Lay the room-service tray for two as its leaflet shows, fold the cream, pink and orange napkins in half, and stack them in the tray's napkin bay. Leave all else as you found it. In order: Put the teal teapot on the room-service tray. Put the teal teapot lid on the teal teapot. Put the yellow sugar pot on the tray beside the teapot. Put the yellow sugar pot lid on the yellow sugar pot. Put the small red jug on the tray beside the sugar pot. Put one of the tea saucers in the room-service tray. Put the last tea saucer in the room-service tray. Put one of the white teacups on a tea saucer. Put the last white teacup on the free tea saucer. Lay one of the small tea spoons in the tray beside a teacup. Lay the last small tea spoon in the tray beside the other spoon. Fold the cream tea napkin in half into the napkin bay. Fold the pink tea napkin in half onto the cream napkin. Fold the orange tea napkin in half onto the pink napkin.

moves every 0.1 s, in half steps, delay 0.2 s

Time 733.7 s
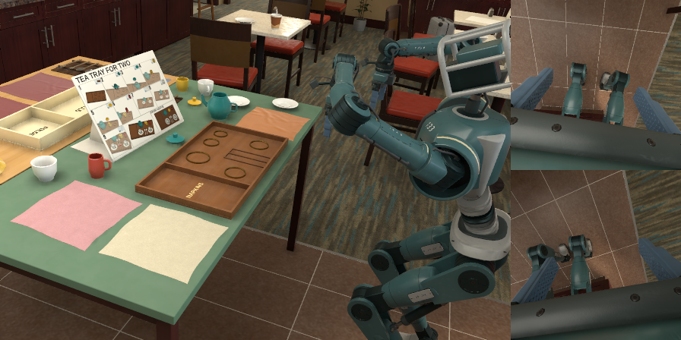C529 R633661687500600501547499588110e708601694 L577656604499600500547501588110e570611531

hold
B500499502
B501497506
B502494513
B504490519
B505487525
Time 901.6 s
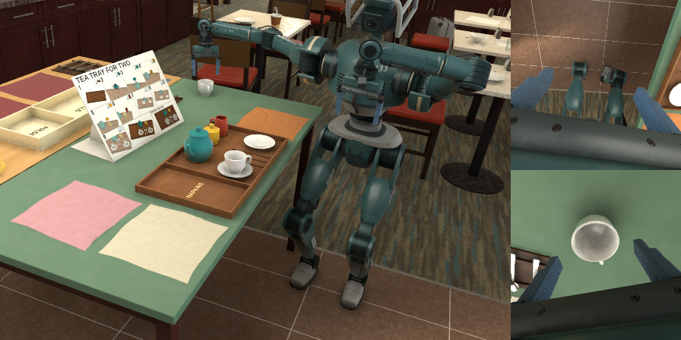C529 R460678780505599486595500532098e531629775 L591638588500600499413501549110e664593580

R500550500
R500546500e500524498
R500542500
R500532500
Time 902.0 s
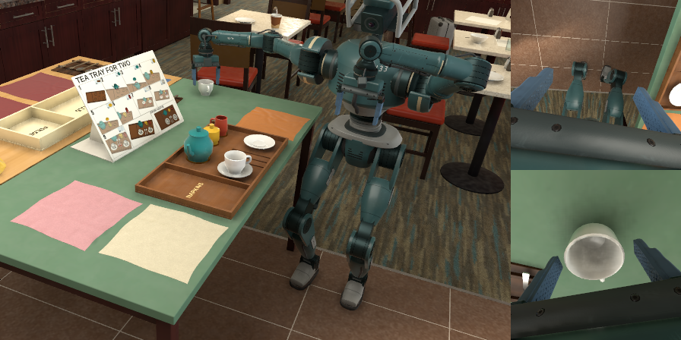C529 R461690780505599486595500532098e532634775 L591638588500600499413501549110e664593580

R500518500
R500508500
hold
hold
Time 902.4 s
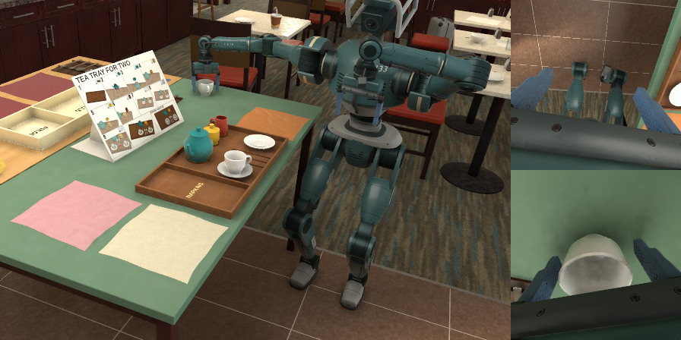C529 R461696780505599486595500532098e532636774 L591638588500600499413501549110e664593580

hold
R500500500500500500496
hold
R500500500500500500496
hold
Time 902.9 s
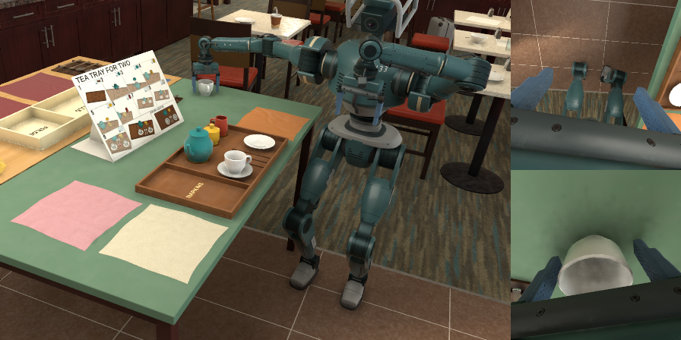C529 R461697780505599486595500532094e532636774 L591638588500600499413501549110e664593580

R500500500500500500496
hold
R500500500500500500496
hold
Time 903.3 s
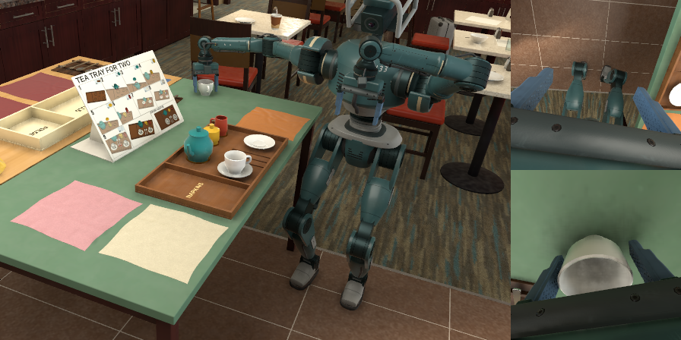C529 R461697780505599486595500532086e532636774 L591638588500600499413501549110e664593580

R500500500500500500496
hold
R500500500500500500496
hold
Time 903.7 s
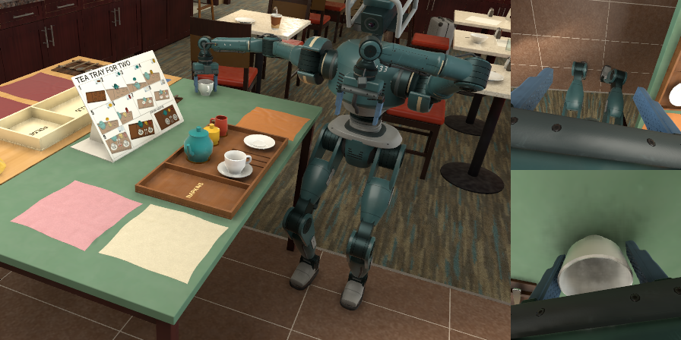C529 R461697780505599486595500532078e532636774 L591638588500600499413501549110e664593580

R500500500500500500496
hold
R500500500500500500496
R500500500500500500505
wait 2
R500492500
R500482498
R503468496
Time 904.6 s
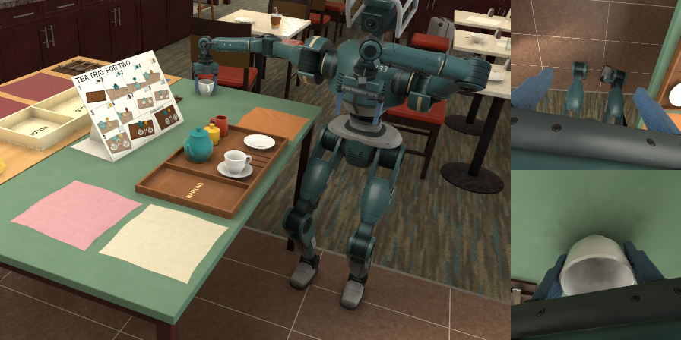C529 R461697780505599486595500532073e532636774 L591638588500600499413501549110e664593580

R503456496
R503442496
R505432493e507482504
R510428480500498500500
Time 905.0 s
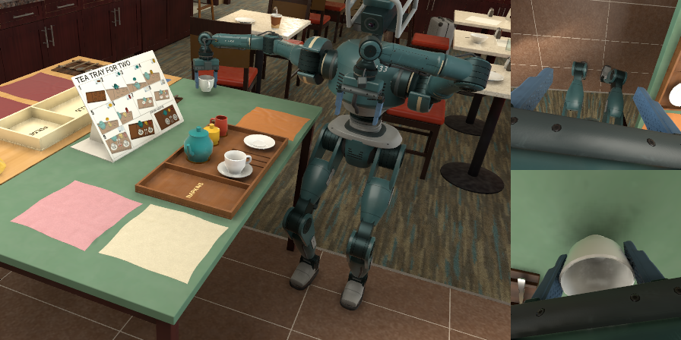C529 R461690779505599486595500532073e533634775 L591638588500600499413501549110e664593580

R515434464500494500500
R520452451500484500500
R524470440500474500500e519474508 Le500500502
R528484432500470500500e515478507
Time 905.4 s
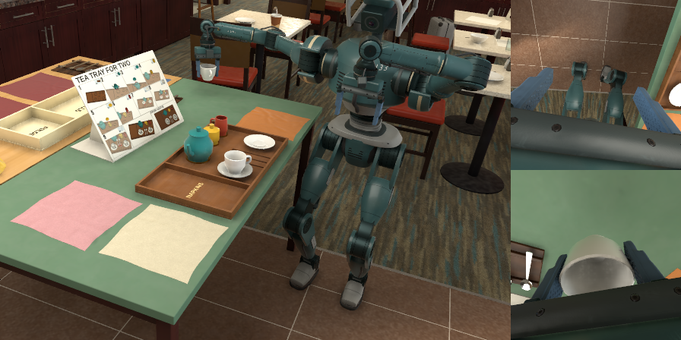C529 R464674773505599487593500536073e536628777 L591638588500600499413501549110e664592579

R531494425498468500500e513490505
R532498423498470500500e511502504
R532498423500470498500
R530496422500470500500
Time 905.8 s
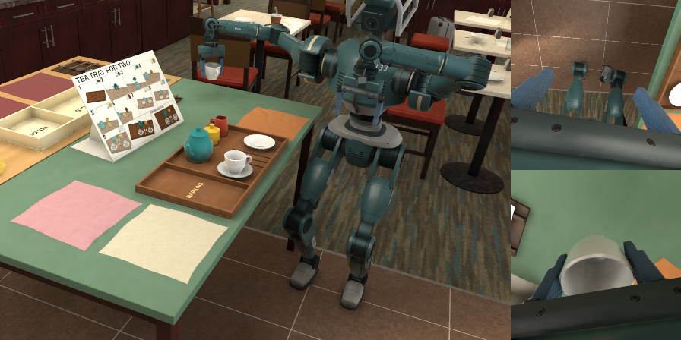C529 R469671760507599488584500554073e539625778 L591638588500600499413501549110e664593580

R530498422498470500500
R530496422498470500500
R530498422498470500500
R530498422500470500500e479504492
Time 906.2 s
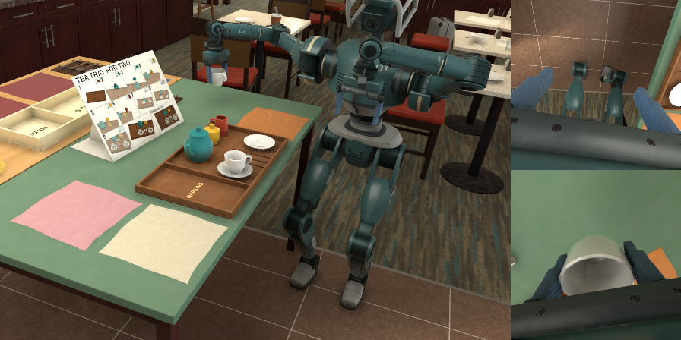C529 R477671741510599491568500573073e538625778 L591638588500600499413501549110e664593580

R530498422500472498500e470510488
R530496422500472498500
R530498422498470500500
R532498423498470500500
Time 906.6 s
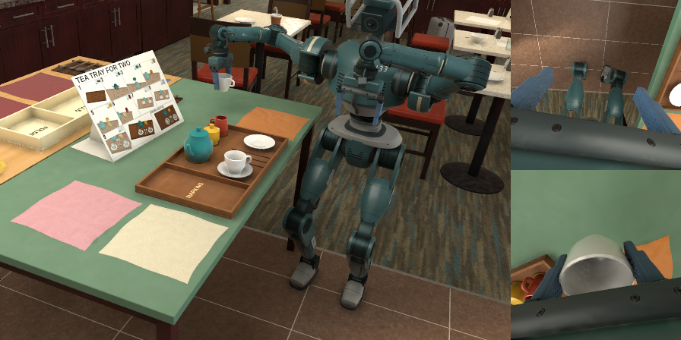C529 R484670723513599493550499587073e532626775 L591638588500600499413501549110e664592580

R532498423500470500500
R531500425500470500500
R533500425500472500500e451506468
R535502425498472500500
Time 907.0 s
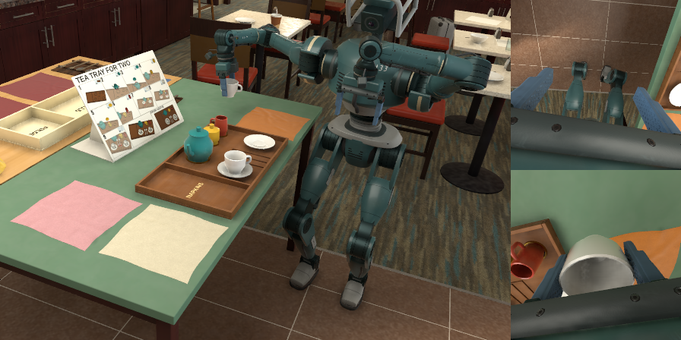C529 R490670709514599496531499595073e526625772 L591638588500600499413501549110e664592580

R536502423498472500500
R537502426500474500500
R537504426500474500500
R537504426500472500500
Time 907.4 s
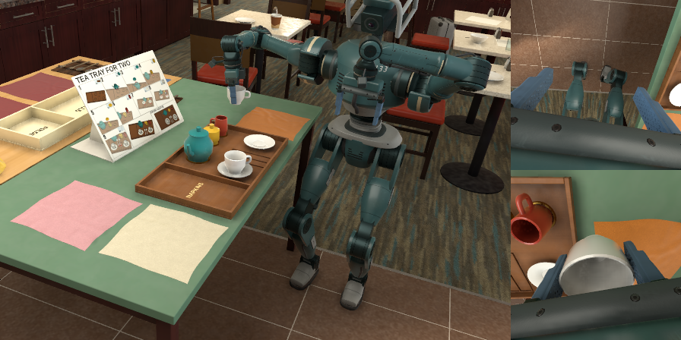C529 R498671692514599499510500599073e514626763 L591638588500600499413501549110e664593580

R537504426500472500500
R537504426498474500500
R537504428498474500500
R534504431500474500500
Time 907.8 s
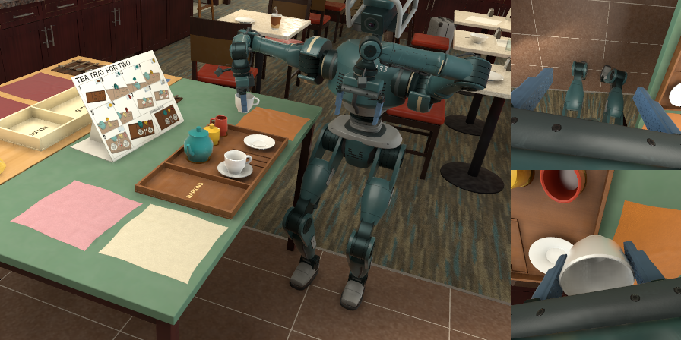C529 R508672674514599503486499599073e500627745 L591638588500600499413501549110e664593580

R533504435500476500500
R527502444500480500500e475498432 Le498500500
R521500457500484500500
R514500470498488500500
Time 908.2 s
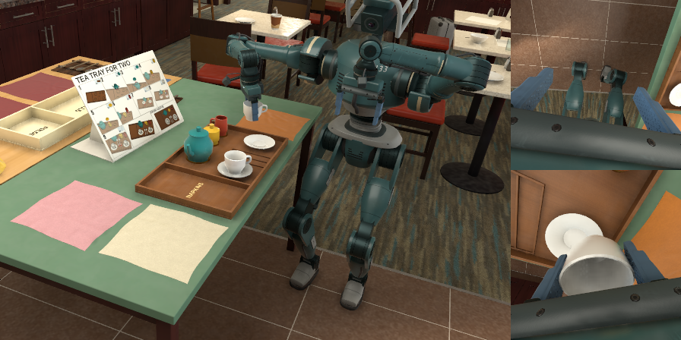C529 R514673661513599505470499595073e493628731 L591638588500600499413501549110e664593580

R510502482
R504500491500498500500
hold
hold
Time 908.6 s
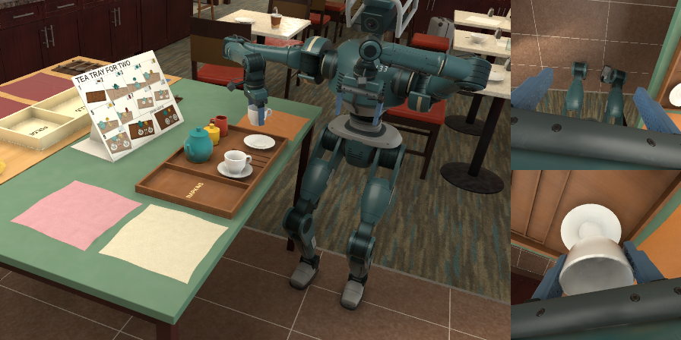C529 R518673653513599505461500592073e491628722 L591638588500600499413501549110e664593580

hold
R504504501
R506510499
R510518500
R514524501
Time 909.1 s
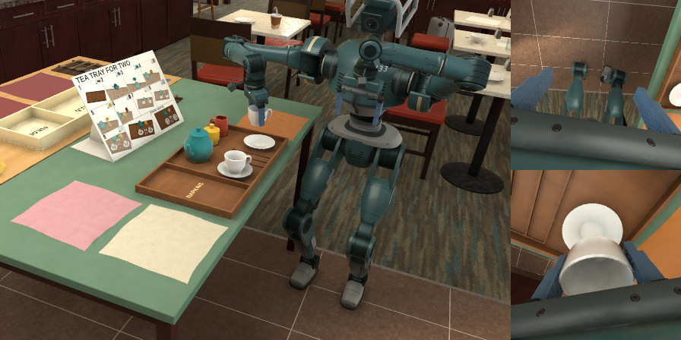C529 R518674653513599506461500592073e491628721 L591638588500600499413501549110e664593580

R514530501
R512534500
R508536500
R506538499
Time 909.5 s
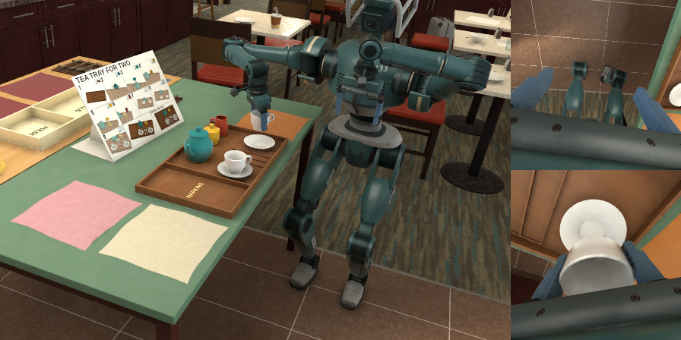C529 R521679653513599506461499592073e491629721 L591638588500600499413501549110e664593580

R502536500
R500530500
R498522500
R500514500
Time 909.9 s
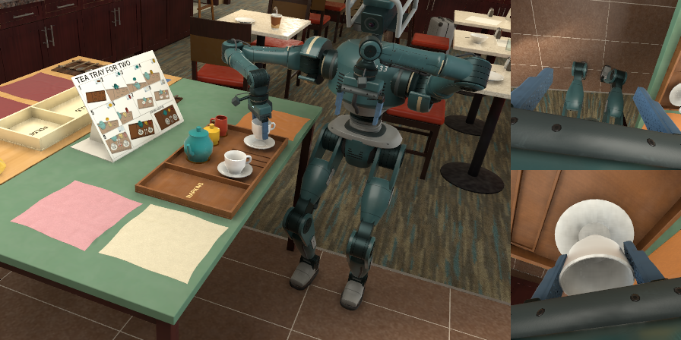C529 R522687653513599506461500592073e491631721 L591638588500600499413501549110e664593580

R500506500
hold
hold
R500500500
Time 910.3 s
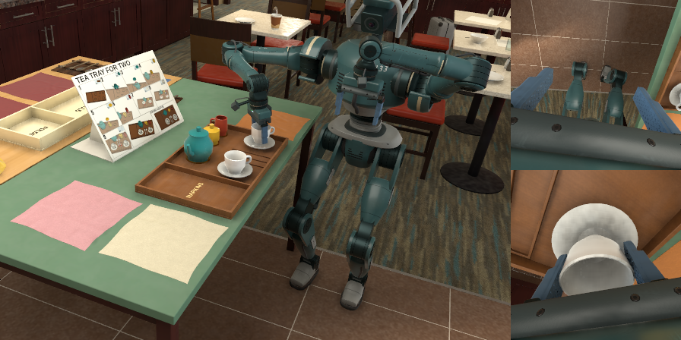C529 R522691653513599506461500592073e491632721 L591638588500600499413501549110e664593580

R500502500
R500506500
R500508500
R500506500
R500504500
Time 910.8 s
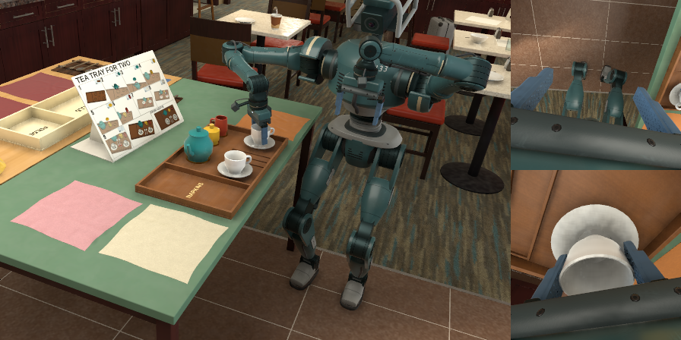C529 R522692653513599506461500592073e491632721 L591638588500600499413501549110e664593580

R500504500
R500504500
R500504500
R500506500
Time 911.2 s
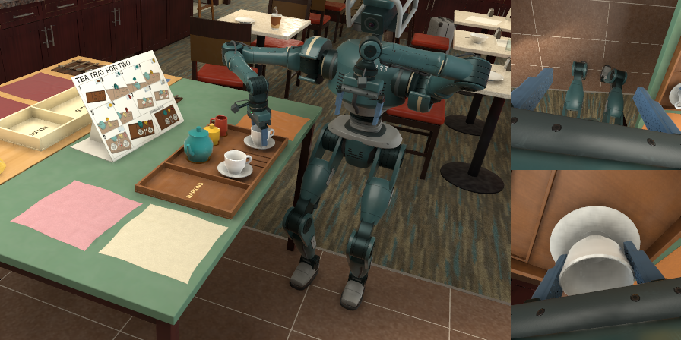C529 R522693653513599506461500592073e491633721 L591638588500600499413501549110e664593580

R500506500
R500498500
hold
hold
hold
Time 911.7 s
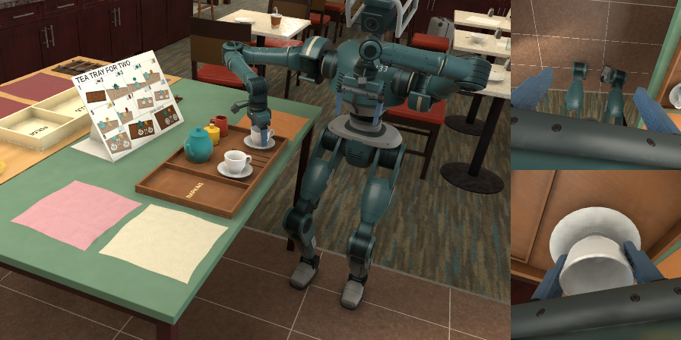C529 R522693653513599506461500592073e491633720 L591638588500600499413501549110e664593580

hold
R500500500
R500500502500500500525
hold
R500500500
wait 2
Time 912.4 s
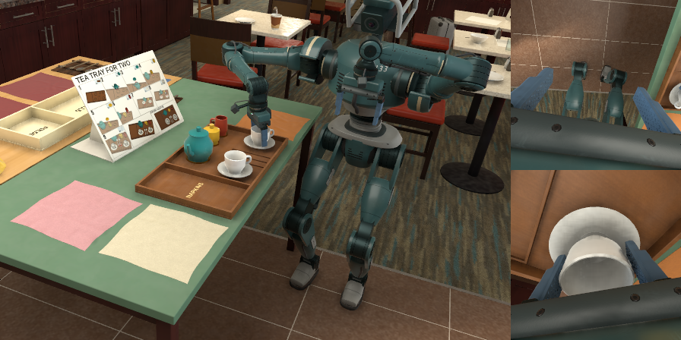C529 R522693653513599506461500592082e491633721 L591638588500600499413501549110e664593580

hold
hold
hold
R500492500
R500482500
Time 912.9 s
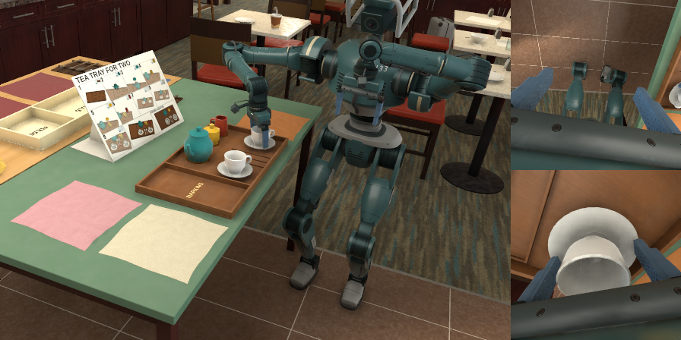C529 R522693653513599506461500592098e491633721 L591638588500600499413501549110e664593580

R500468500
R500456500
R498448500
R498444500
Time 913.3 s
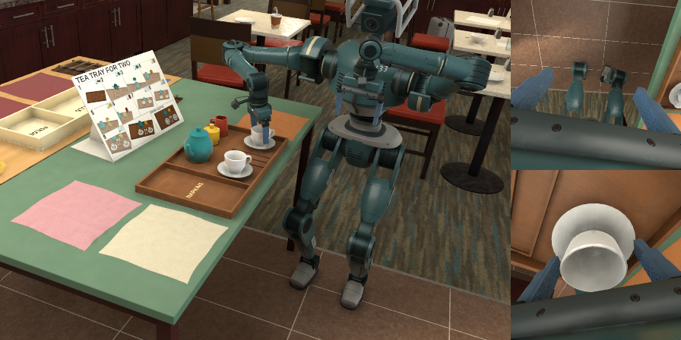C529 R522688653513599506461500592098e491632721 L591638588500600499413501549110e664593580

R498446500
R498454500
R498466498
R500478498
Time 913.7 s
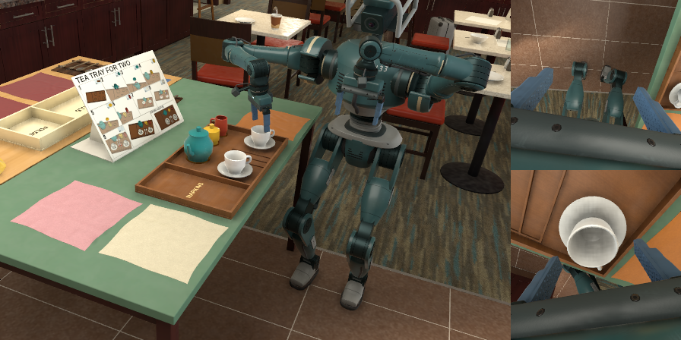C529 R522676653513599506461500592098e491629721 L591638588500600499413501549110e664593580

R500488500
hold
hold
hold
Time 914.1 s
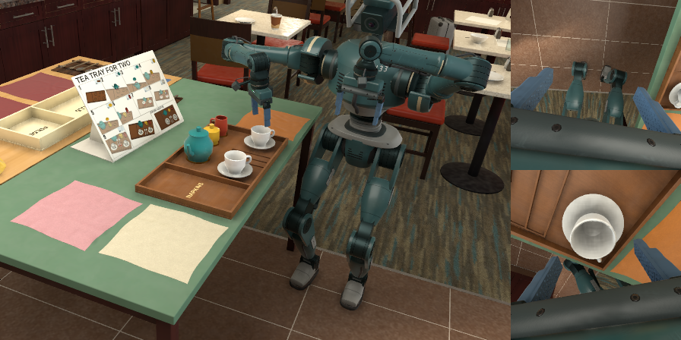C529 R522672653513599506461500592098e490628720 L591638588500600499413501549110e664593580

hold
hold
R500502500
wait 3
B504498502
B515494509
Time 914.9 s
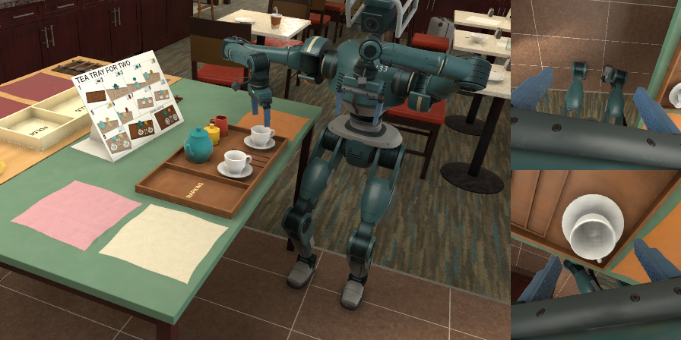C529 R522672653513599506461500592098e490628720 L591638588500600499413501549110e664593580

B528489517
B535486521
B531488518
B517493510
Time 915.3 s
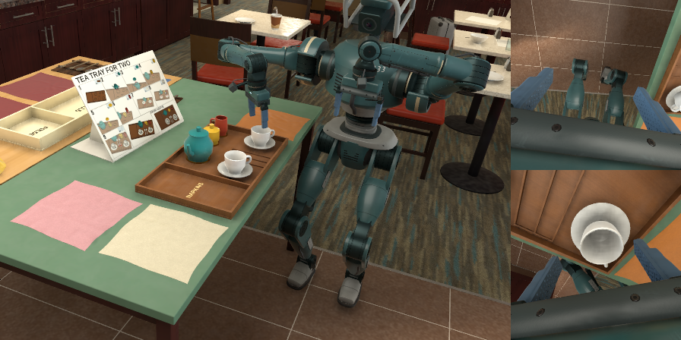C529 R516672644513599506458500591098e481628707 L588638582500600499411501546110e660593575

hold
hold
hold
hold
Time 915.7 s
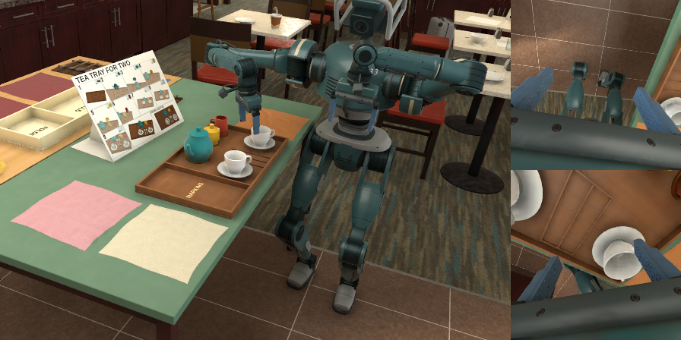C529 R512672637513599507456500590098e476628702 L585638577500600500410501543110e659593573

hold
hold
R496500509500504500496
R492500521500510502500
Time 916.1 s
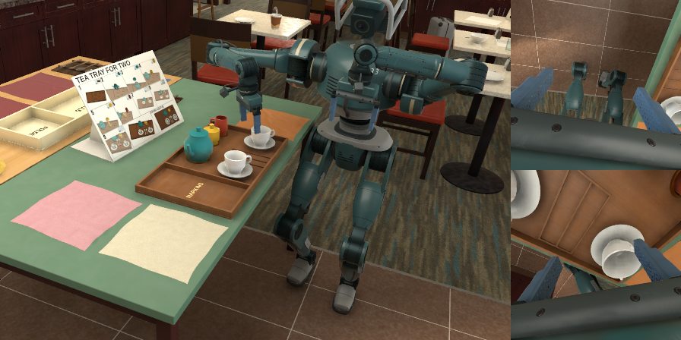C529 R512672637512599507456500590098e477628702 L585638577500600499410501544110e659593573

R484498538500518502496
R479498553502526502496
R475498562501530504496
R472498568501532504496
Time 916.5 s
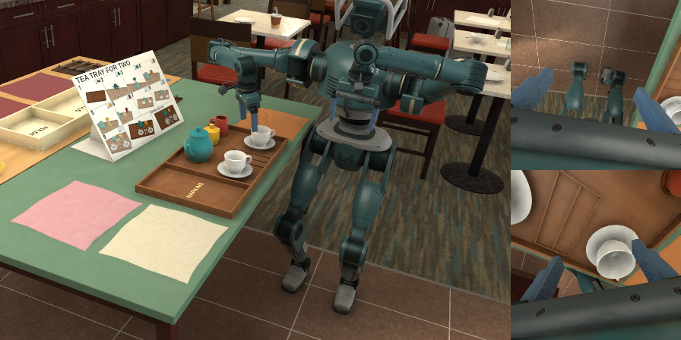C529 R510672642512599506463499593093e478628708 L585638577500600499410501544110e659593573

R470498569501534504496
R472500570501534504496
R472500570501534504496
R470498569501534504496
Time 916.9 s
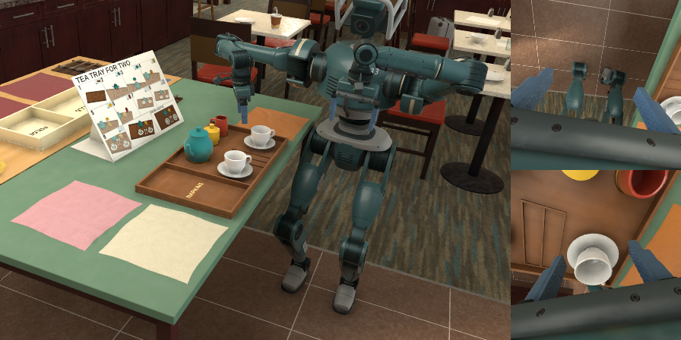C529 R503672658510599503490498599082e487626732 L585638577500600500410501544110e659593573

R470498569501534504496e560500575
R472498570501534504496e564502568
R472498570501534504496e566500560
R472498570501534504496e567500554
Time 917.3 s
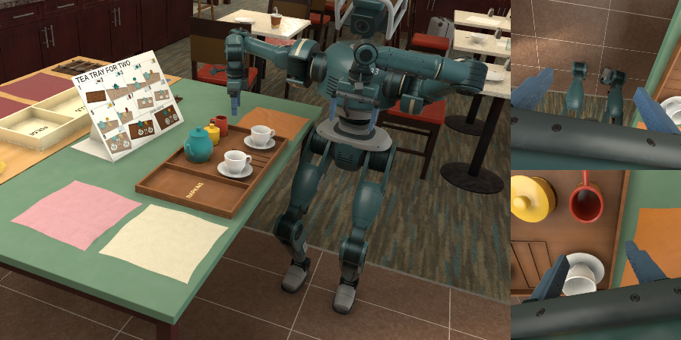C529 R497672671507600501513498599077e497625745 L585638577500600500410501544110e659593573

R472498570501534504496
R469498571501534504496
R468500569501534504496
R466500567501534504496
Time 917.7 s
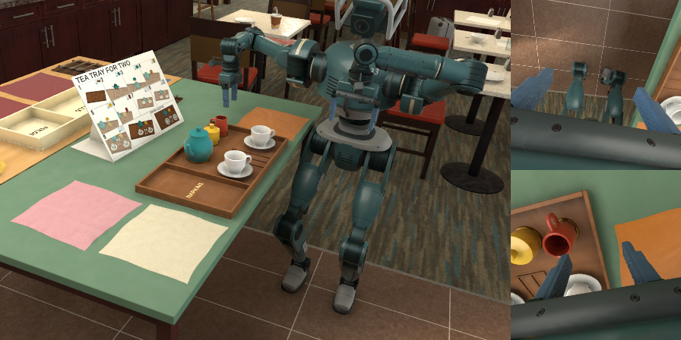C529 R491671687504600500538499592069e512625758 L585638577500600499410501544110e659593573

R465500564501534504496e543506519
R463502562501534504496
R462502556502534502496
R461504551502534500496
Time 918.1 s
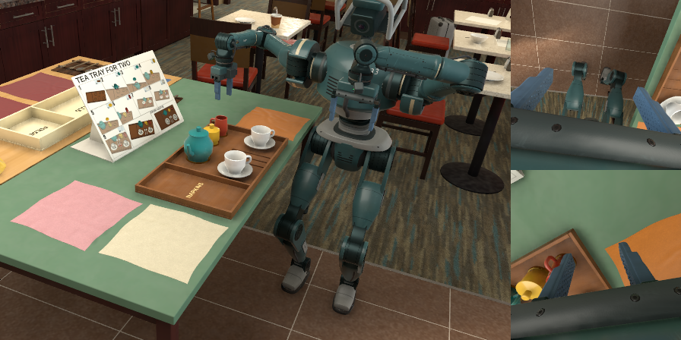C529 R483671702501600499561500579061e524625764 L585638577500600499410501544110e659593573

R458504549502534500496
R456504548500534500496
R454504546500534500496e496506499
R454504546500534500496
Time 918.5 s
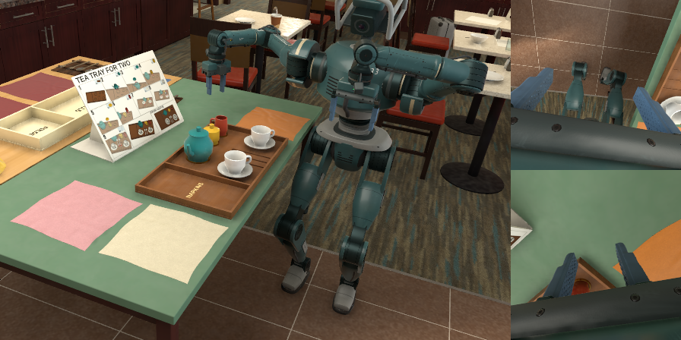C529 R473672715500600500581500558050e528624765 L585638577500600499410501544110e659593573

R454506546500534500496
R454506546502534500496
R454504546502534500496
R454504546502534502496
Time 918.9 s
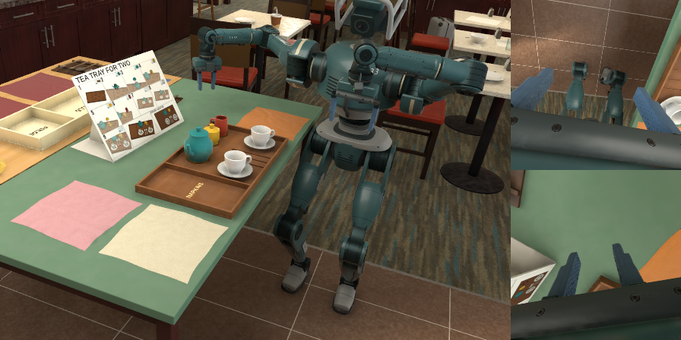C529 R464673724501600499592499538045e526625765 L585638577500600499410501544110e659593573

R455506544500534502496e479506492
R453506540500532500496e474506489
R452508537500532500496e470500486
R448510535502532500496e468502486
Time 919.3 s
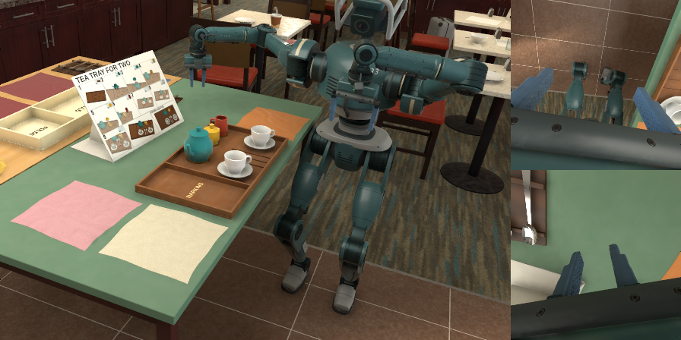C529 R454674734500600500599500513037e523624763 L585638577500600499410501544110e659593573

R438514533502532500496e458504477
R427520530500528502496e447504469
R425522526500526500500e439508459
R431518519502524500500
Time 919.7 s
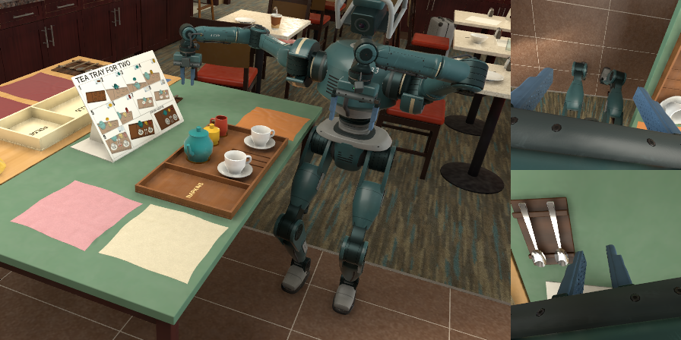C529 R440677742501600500599499485026e511625757 L585638577500600499410501544110e659593573

R449514510502516502500
R466508506502510502500
R483504503
R496502501500502500500
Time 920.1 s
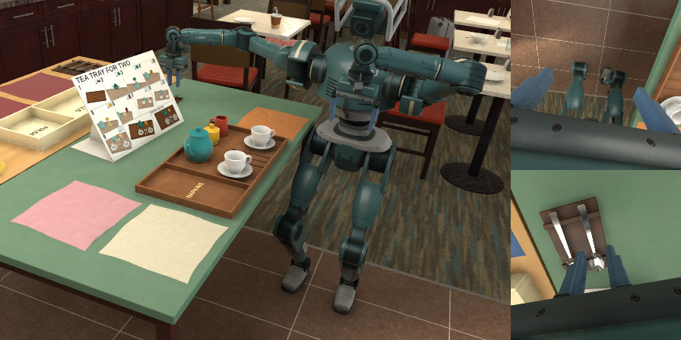C529 R427680746500600500596499470026e501626749 L585638577500600499410501544110e659594573

hold
R500500500
hold
hold
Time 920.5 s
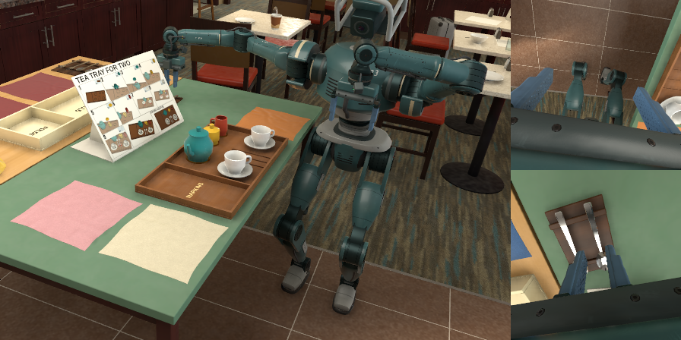C529 R426681746500600500595500469026e501626749 L585638577500600499410501544110e659594573

R500504500
R500510498500498500500
R503518496
R503524496500498500500
R502528498500498500500
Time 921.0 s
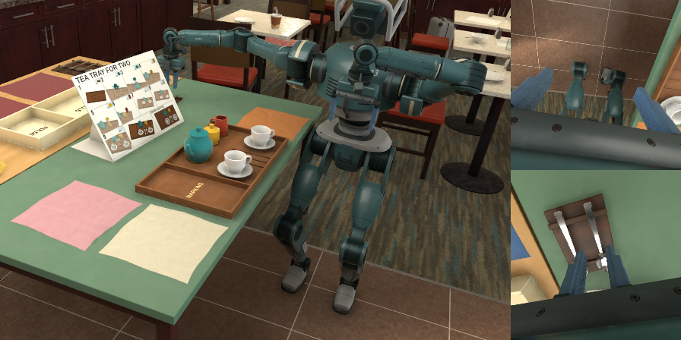C529 R426682746500600500595500469026e500626749 L585638577500600499410501544110e659594573

R502532498500496500500
R503532496
R503532496
R500530498
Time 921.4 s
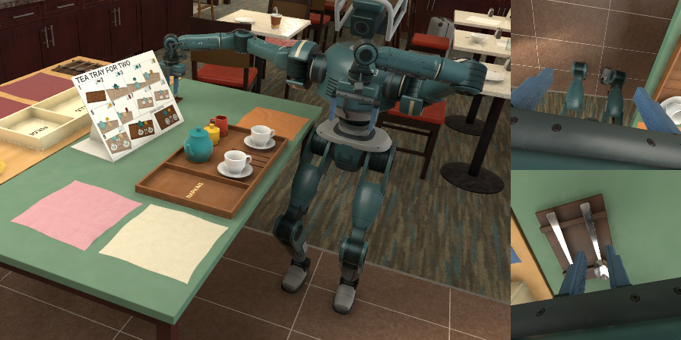C529 R427690745500600500596499472026e501628749 L585638577500600499410501544110e659594573

R498528500
R500520500
R500512500
hold
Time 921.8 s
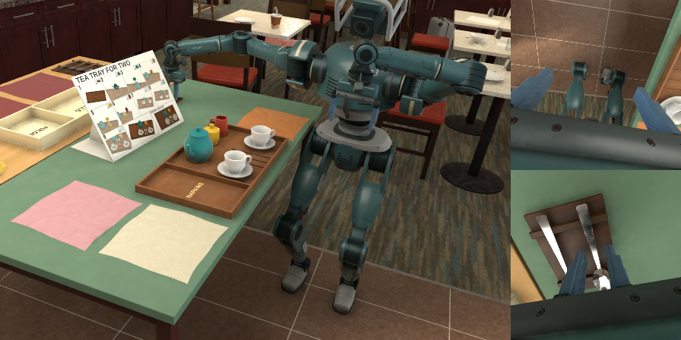C529 R427695745501600500596499472026e500629749 L585638577500600499410501544110e659594573

R500502500
hold
hold
hold
hold
